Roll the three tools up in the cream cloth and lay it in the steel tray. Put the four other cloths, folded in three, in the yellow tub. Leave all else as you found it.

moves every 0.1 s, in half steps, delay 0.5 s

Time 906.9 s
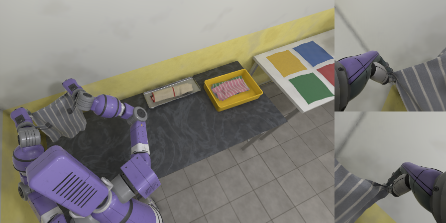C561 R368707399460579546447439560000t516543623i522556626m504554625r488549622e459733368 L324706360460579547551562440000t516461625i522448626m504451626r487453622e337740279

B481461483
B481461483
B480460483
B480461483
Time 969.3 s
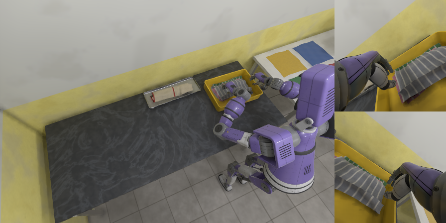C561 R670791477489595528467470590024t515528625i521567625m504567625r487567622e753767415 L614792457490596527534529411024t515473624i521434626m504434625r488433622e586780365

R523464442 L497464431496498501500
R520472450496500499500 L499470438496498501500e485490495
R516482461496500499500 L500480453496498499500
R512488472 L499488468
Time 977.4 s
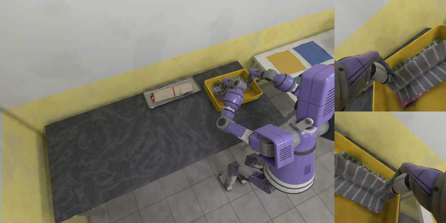C561 R664796489496599511466488593000t514540626i517553626m502550627r487547622e739766423 L612797470496599511535512407000t513460625i521450626m504449626r488453622e593774376

R483468541506500502500 L483468541508500503500
R483474543508500503500 L483474543506500502500
R483482547508500503500 L481480546506500502500
R481492548506500502500 L481492548508500503500
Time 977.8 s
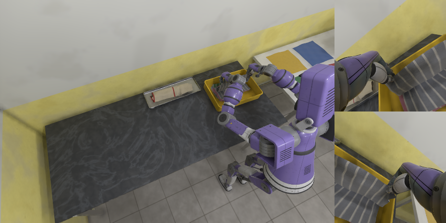C561 R661788497494598516467483593000t514540626i517553626m502550627r487547622e734763426 L609789478494599516534517408000t513460625i521450626m504449626r488453622e593769381

R480498550506500502500 L480500550
R482506545 L480508544505500504500
R485508537504500501500 L485508537
R488510528504500501500 L488510528504500501500
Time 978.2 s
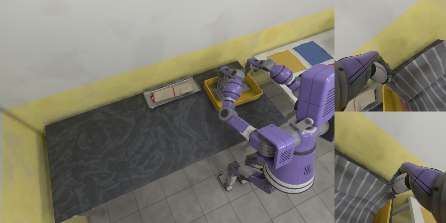C561 R658782506493598521467478592000t514540626i517553626m502550627r487547622e727759429 L605783487493598520534521408000t513460625i521450626m504449626r488453622e596762386

R493508519 L491506518
R497506509 L497504509
R499500504502500501500 L499502504
hold
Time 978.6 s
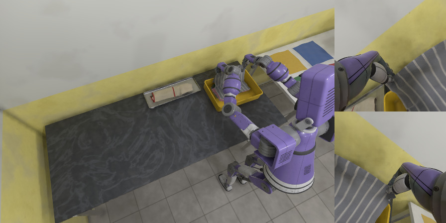C561 R654783516492597523467476591000t514540626i517553626m502550627r487547622e719757431 L601784497491597523534525409000t513460625i521450626m504449626r488453622e600756391

hold
hold
hold
hold
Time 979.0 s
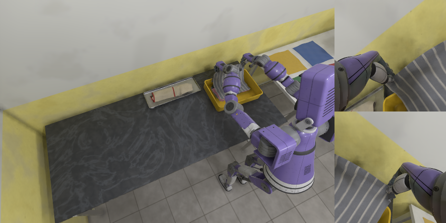C561 R653784519491597524467474591000t514540626i517553626m502550627r487547622e716756431 L600785500491597524534526409000t513460625i521450626m504449626r488453622e602755392

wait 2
R501510496 L501506496
R503518492 L503514492
R505528487 L504526489
R506532483 L508530484
R510538478e525520490 L513534477
R512538472e531520490 L512536472
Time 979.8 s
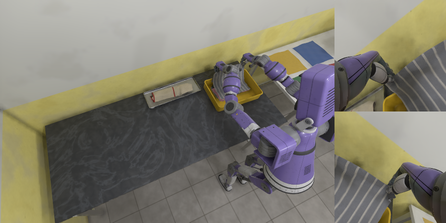C561 R653785519491597524467474591000t514540626i517553626m502550627r487547622e717757431 L601786500491597524534526409000t513460625i521450626m504449626r488453622e602755392

R513536469 L511536470
R513534469 L513534469
R514532467 L514532467
R514534467 L515536465e485530471
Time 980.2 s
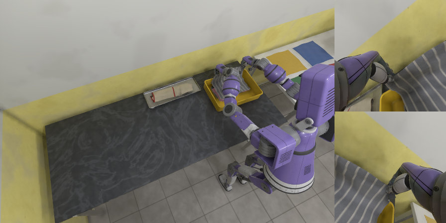C561 R654791515491597525467474591000t514540626i517553626m502550627r487547622e720761429 L602792496491597524534526409000t513460625i521450626m504449626r488453622e601761389

R514534467 L514536467
R513534469 L513534471
R514536467 L513536469500500500500
R516534467 L514534467
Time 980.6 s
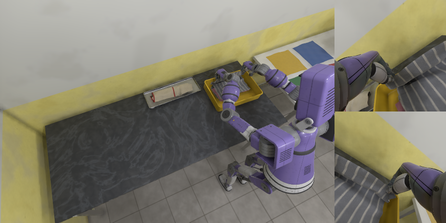C561 R657799508491596525467474591000t514540626i517553626m502550627r487547622e727766426 L605799489491597524534526409000t513460625i521450626m504449626r488453622e598769383

R514528467 L515532465
R515524465502500501500 L513530464502500501500
R516522461 L515526463
R516518461502500501500 L516522461503500503500
